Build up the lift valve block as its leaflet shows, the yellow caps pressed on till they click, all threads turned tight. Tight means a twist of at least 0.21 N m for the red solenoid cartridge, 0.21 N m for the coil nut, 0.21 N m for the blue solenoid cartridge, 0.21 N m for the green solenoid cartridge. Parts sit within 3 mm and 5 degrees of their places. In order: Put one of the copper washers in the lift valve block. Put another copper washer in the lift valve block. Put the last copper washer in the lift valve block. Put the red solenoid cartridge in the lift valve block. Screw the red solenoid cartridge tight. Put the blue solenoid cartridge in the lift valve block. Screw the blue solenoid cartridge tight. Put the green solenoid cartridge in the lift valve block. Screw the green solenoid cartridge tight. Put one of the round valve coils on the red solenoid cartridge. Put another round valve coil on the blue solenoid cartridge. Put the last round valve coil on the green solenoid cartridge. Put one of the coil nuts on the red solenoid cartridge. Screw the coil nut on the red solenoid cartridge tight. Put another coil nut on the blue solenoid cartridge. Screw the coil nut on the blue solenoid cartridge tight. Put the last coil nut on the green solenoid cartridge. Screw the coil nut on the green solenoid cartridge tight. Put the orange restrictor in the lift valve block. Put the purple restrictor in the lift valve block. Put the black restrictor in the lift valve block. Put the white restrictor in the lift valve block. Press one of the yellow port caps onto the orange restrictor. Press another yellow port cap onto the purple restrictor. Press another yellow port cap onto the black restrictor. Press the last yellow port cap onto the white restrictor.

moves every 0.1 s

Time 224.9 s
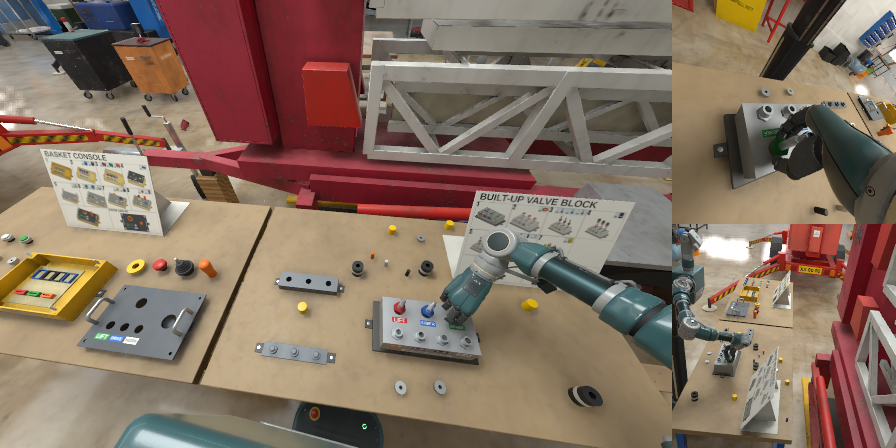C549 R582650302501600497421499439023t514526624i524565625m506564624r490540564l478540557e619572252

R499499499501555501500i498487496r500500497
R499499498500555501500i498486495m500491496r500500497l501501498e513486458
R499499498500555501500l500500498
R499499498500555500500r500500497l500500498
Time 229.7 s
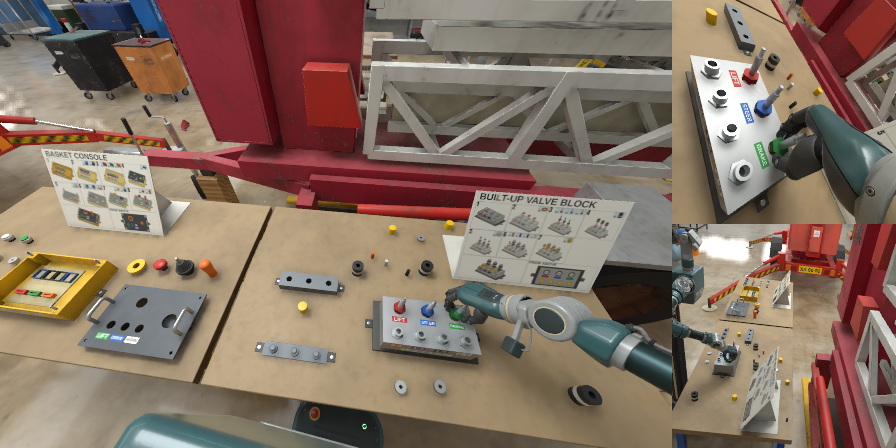C548 R583651302497600499442499582024t515528623i524567625m507566625r490543556l478541551e626560220

R498499498500484499500t500499500i500501500m500501500
R498500499501475499500t500499500m500501500
R497500499501472500500t499498500i499501500m500502500e500505514
R497500499500463500500t499498500i500501500m500502500
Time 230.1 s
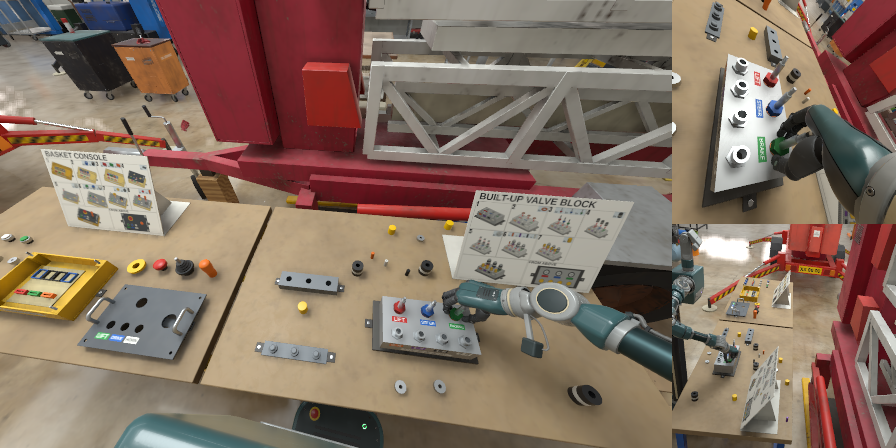C548 R583651302497600498416499555029t515525624i524569625m507568625r490542556l478541551e626562224

R497499500500453499500t499495500i500504500m500505500r500499502l500499501
R497499500500447499500t500496500i500503500r500497503l500499503
R497499500500446499500r500499506
R497500499500446499500t500499501r500499504l501499506e489514545
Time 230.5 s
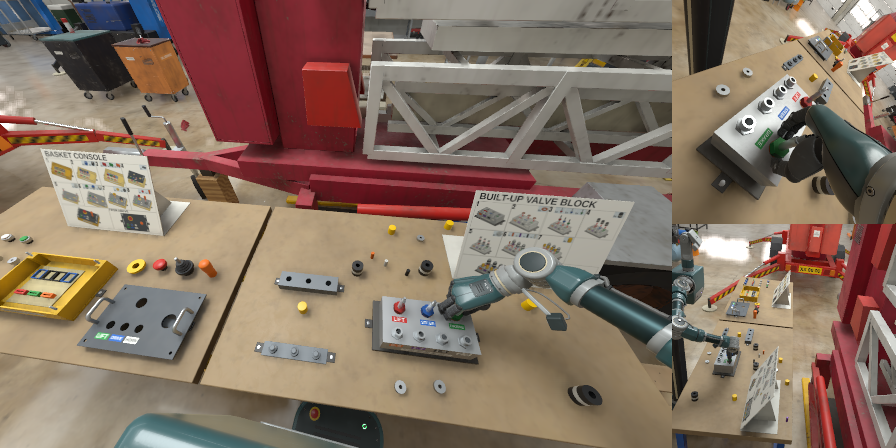C549 R582650302499600498402499481036t515521624i524572625m507572625r490540561l478540554e624569238

R498500499500445499500m499501500r500500503
R498499499500445498500r500500502l501499504
R498500498499446498500r500500502e485505539
R499500498499446498500r500500502
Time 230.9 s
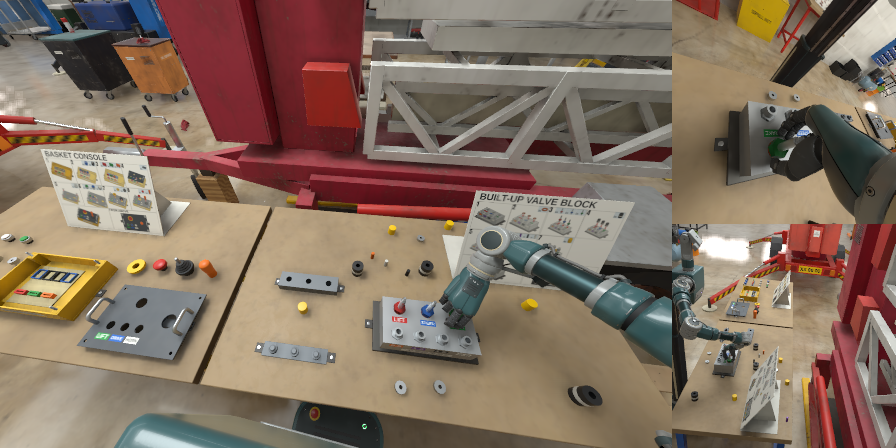C549 R582650301501600498446498416037t515521625i524572625m506573625r491540564l479539559e618572255

R500499499500446498500t500503500i500498500m500498500r500500503l500500501
R499500499501446498500t500506500i500495500m500496500
R499500499500450498500m500496500e492497517
R499500499500485498500t500501500i500495500m500496500
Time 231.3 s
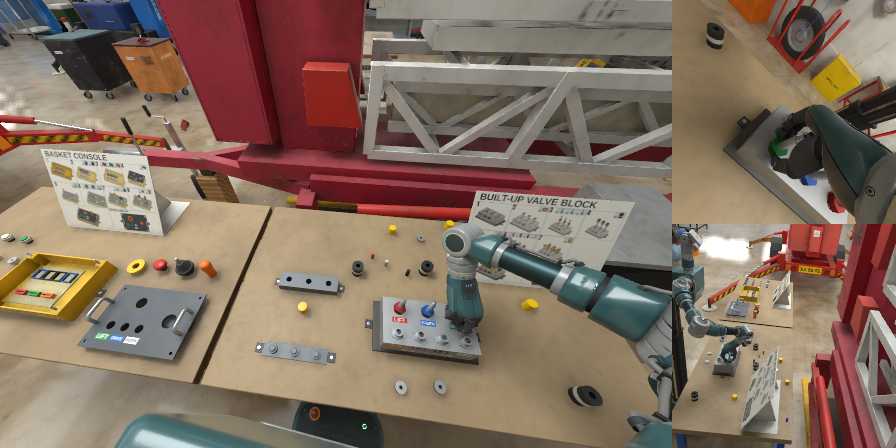C549 R582650301502600499514499401029t515524625i524568625m506569625r491540566l479539560e614572264

R499500500500527499500i500496500m500496500
R500500500500550500500i500499500m500496500
R500500500500554500500t501508498i499498499m500499499e511500477
R499500500500554500500t502518496i499492498m500495498r500500498l500500498
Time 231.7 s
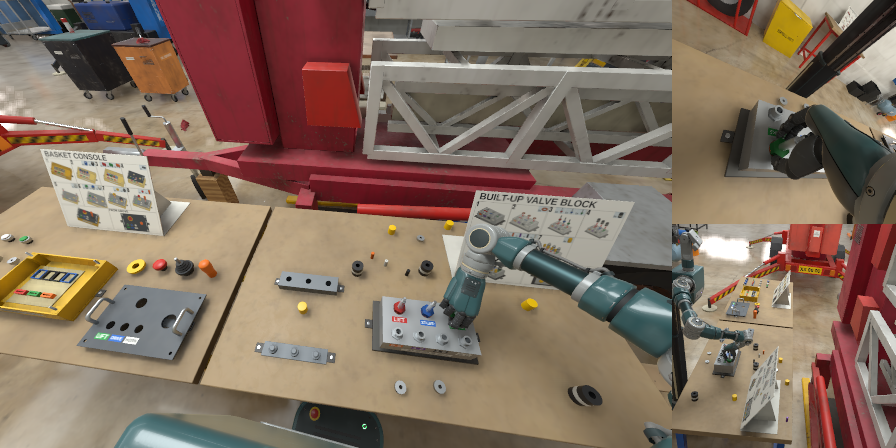C549 R582650302502600497446499416026t514526624i523566625m506567625r491540566l479539560e616572258

R499499500500554501500t503526491i498487496m500490495r500500497l501500497
R499499499500554501500t504527490i498487496m500488495e514493463
R499499498501554501500t505527490i498486495r500500497l501500497
R499499498501554500500t505526491r500500497
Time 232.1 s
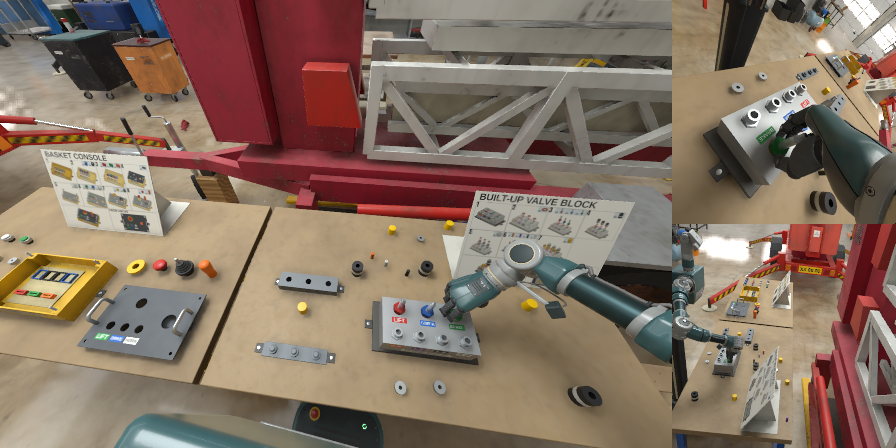C549 R582651302500600497402499481021t513529624i524565625m506564624r491540562l479539556e622570243

R499499498500553500500l500500498
R499499498500553501500t506525491i498487496m499490496r499500497l500500498
R499499498501553501500t507524492m499491497l500500498
R499498498501543500500t507522493i498488497r500501497l500501498
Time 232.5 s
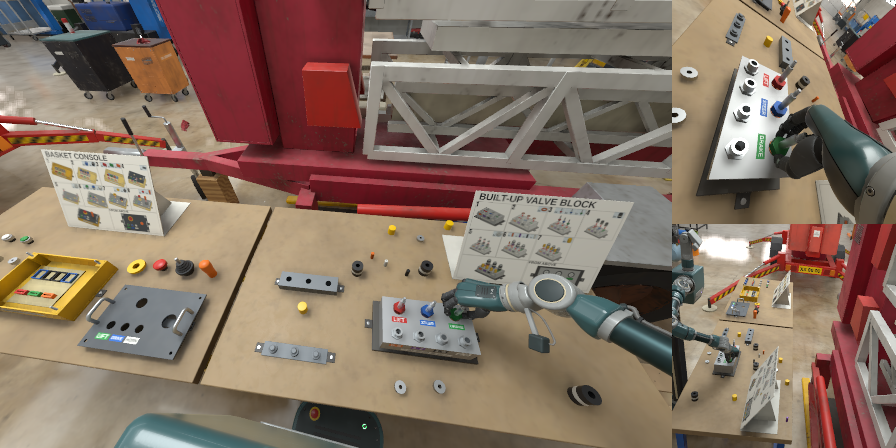C549 R583651302497600498416499555020t512529624i525565625m505564624r490540559l479539553e626564226

R499498498501532500500t507521494m500493498l500501498
R498499498500527500500t506518494i497488496
R497499498500525500500t505515496i497490497m500495498
R497499498501510500500t502507498i499495499m500498499
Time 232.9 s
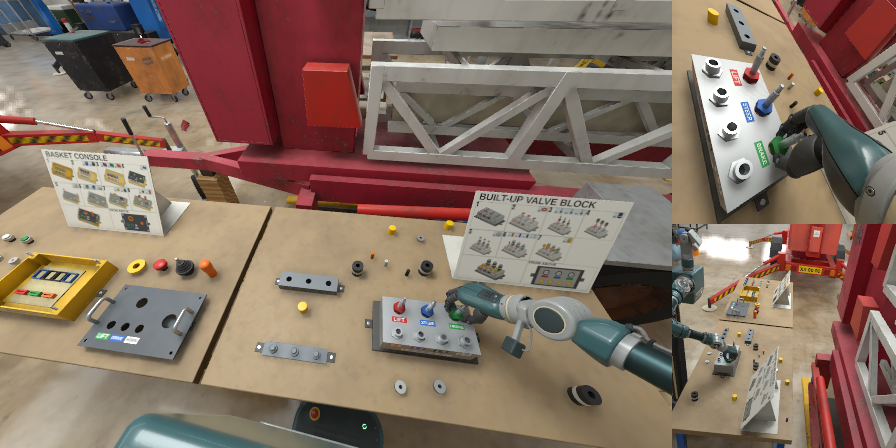C548 R583651302497600499443499582021t514529624i524566626m505563624r491541557l479540552e626560220

R497499499501489499500t499500500i501500500m500501500l500500501
R497499499500477499500t500499500i501501500m500501500
R497499499500474500500t500499500i500501500m500502500
R496499499500467500500t500498500i500502500m500502500e499508520
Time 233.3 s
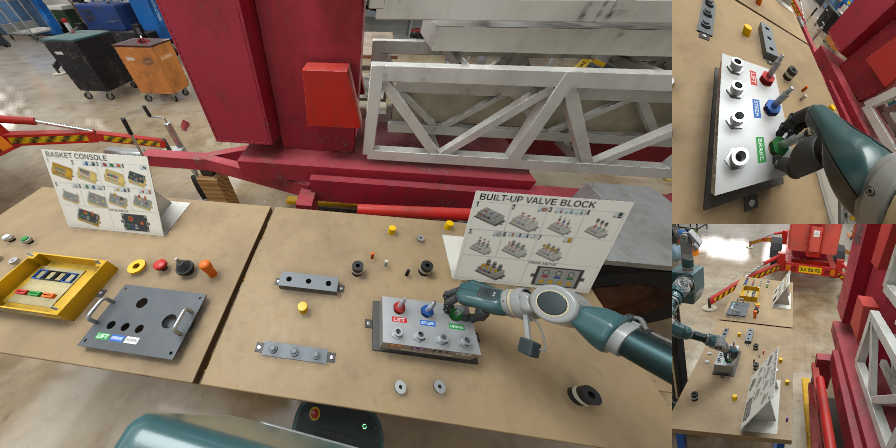C549 R583651302497600498420499559025t514527624i525568626m505566624r491541557l478540553e626562223

R496500499500456499500t500497500i500503500m500504500e498511529
R497500499500449499500t500493500i499505499m501507500r500499504l500500502e496514535
R498500500500447499500t501494500m501507501l500500503
R498499500500446499500t501496500i499502500m501503501r500500506l500499503
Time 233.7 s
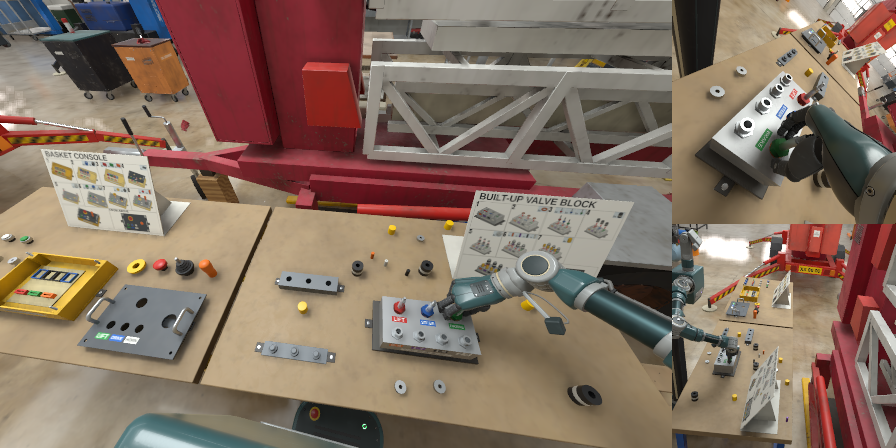C549 R582651302499600497401499489038t514521624i524573625m506574625r491540561l478540555e624567237

R498499499500445499500t501499500l500500502
R498500499500446499500r499501503l500500502e486510543
R499500499500446499500t500501500r499500502
R499500499500446498500l500500502
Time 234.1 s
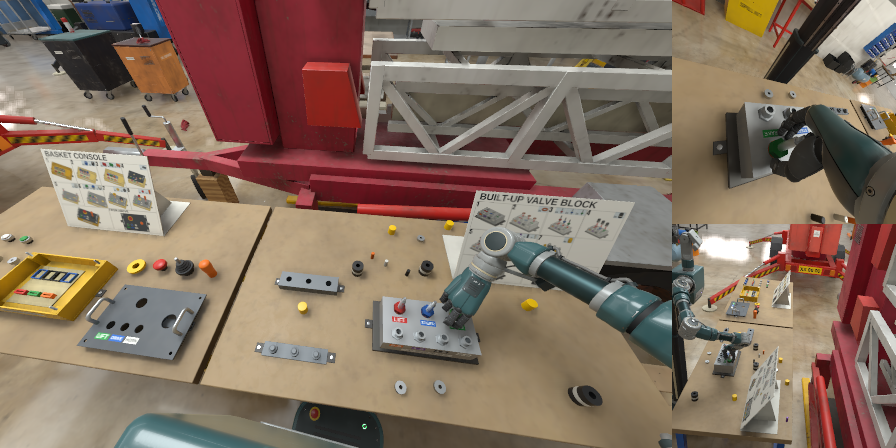C549 R582651301500600498439498420038t515521624i524573626m506573625r490540565l478540557e619572253

R499500499500446498500r500500501e486501531
R499500499501446498500t500504500i500494500m500495500l501499502
R500499499501446498500t500504500
R500499499500458498500t500504500i500494500m500495500
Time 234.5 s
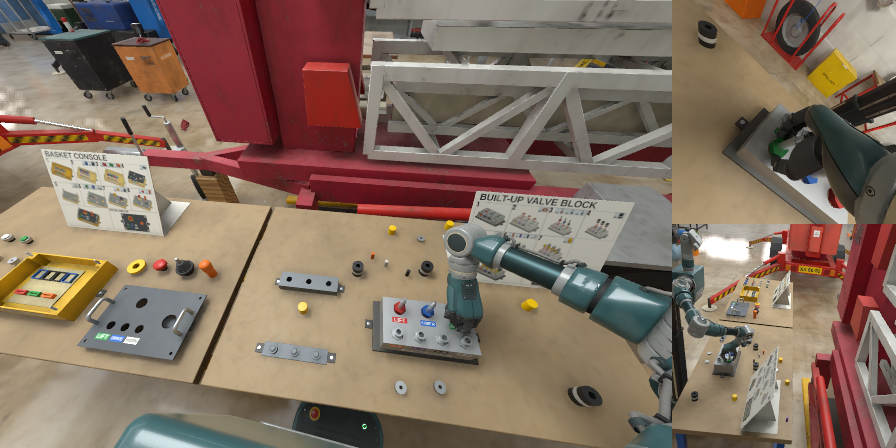C549 R582651301502600499513499401029t515524624i524568626m506569625r490540566l479539560e614572264

R499500500500479498500t500504500i500495500m500495500
Ri500499500
Rt501508498i499494498m500496498r500500499l500500499
Rt502519494i498489496m500493496r500500497l500500497
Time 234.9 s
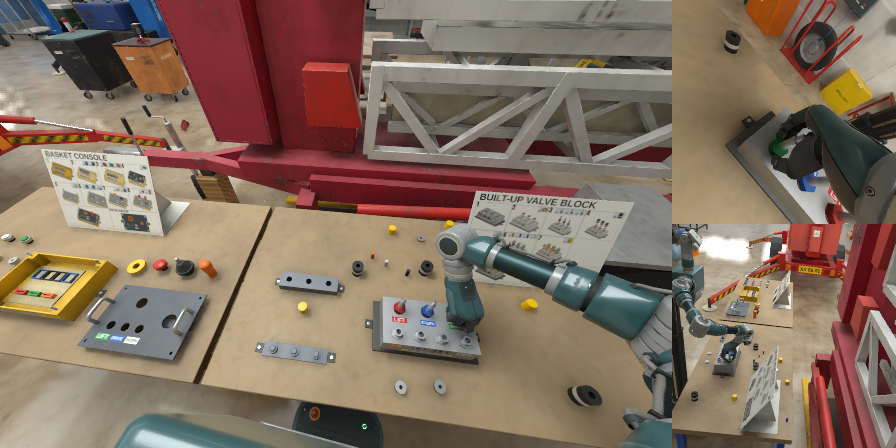C549 R582651301503600499523499403025t515526624i524567626m506565625r490540565l479539559e613572266

R499500500500506500500t503529489i498483494m499488494l501500497
R499499500500517500500t503532488i498482494m499486494r500500497
R499499499500524500500t504532488i497481494m499485494r500500497l501501497e504499494
R498499499501526500500
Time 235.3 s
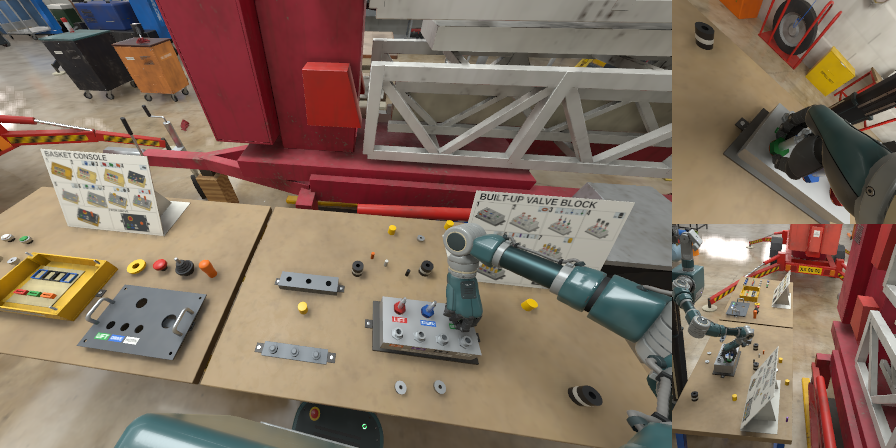C549 R582650301503600499498499400023t514528624i524566625m506565624r490540561l479540555e614572264

R498499499501527500500t505532487r500500497l500500498
R498500499500527501500r500501497l500500498
R499500500500527501500
R499499500500527501500
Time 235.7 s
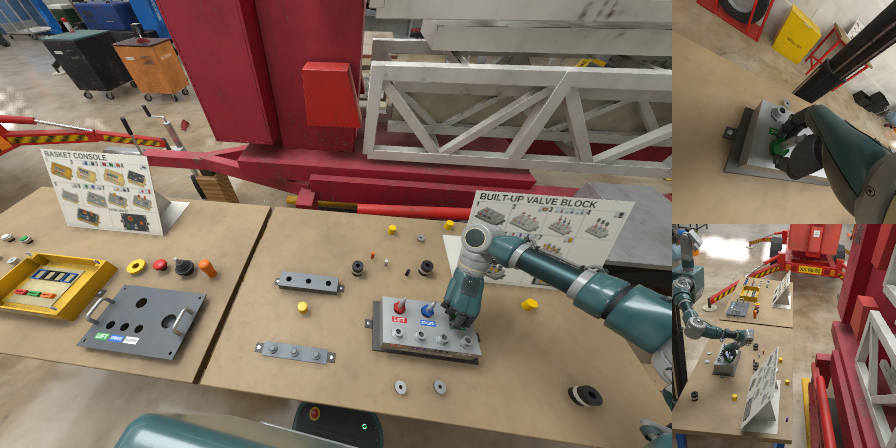C549 R582650302502600498459499409023t513528624i523565625m506565625r490541558l479540553e616573260

R498499499500527500500r500501498l500501498e506498488
R499500499500527500500
R500500499500527500500
R500499498501527500500t509531487i497482493m500489495r499501499l500501499
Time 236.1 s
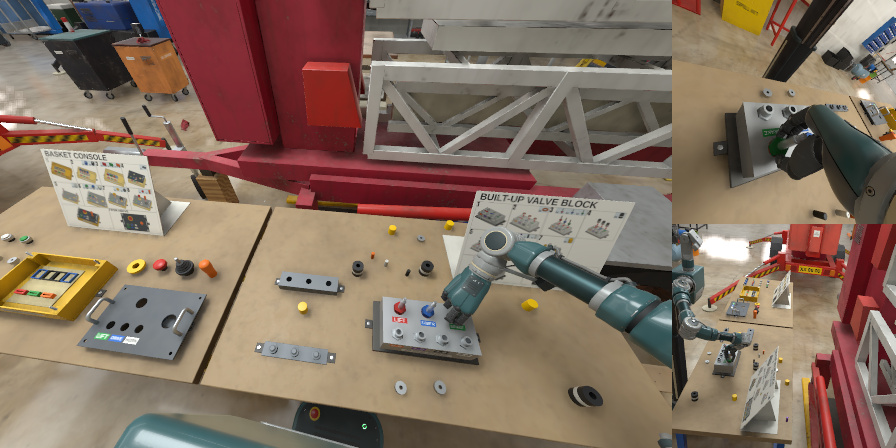C549 R582651302501600497426499433019t509530623i524564625m505562624r490542557l478541551e619572254

R500499498501527500500
R499499498500527500500
R499499499500527500500t514530488r500501499
R499499499501527501500e507492480
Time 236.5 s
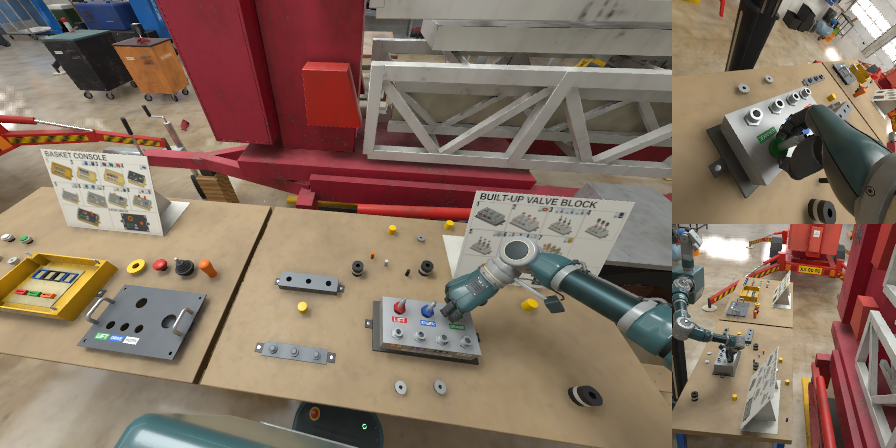C549 R582651302500600496406499467017t507530622i524563625m505562624r490543556l478542551e622571245

R500499498501523500500t517530488r500501500
R500499498500516500500
R500499498500511500500t520530487i497483494
R499499499500496500500
